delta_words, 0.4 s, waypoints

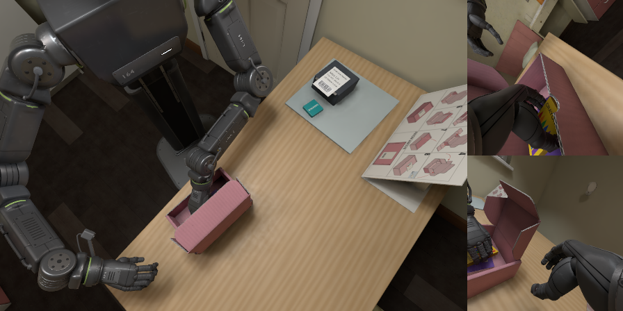R -291 720 -28, 34 93 16, 90 -28 -32, 36, tips 13 15 105, 17 64 105, 3 63 105, -10 64 102, -23 66 92. L -168 854 143, 22 97 -13, 50 0 87, 57, tips 13 -3 104, 18 -73 105, 3 -73 106, -10 -68 102, -23 -75 92. Base. Camera 1669, -8 93 35, 100 8 0

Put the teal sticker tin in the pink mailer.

R right 0 open 1t501501500i500500500r500500500l500500500 L right 0 tipaway 0 open 8t500502500i500495500m500495500r500490500l500496499 B500500500
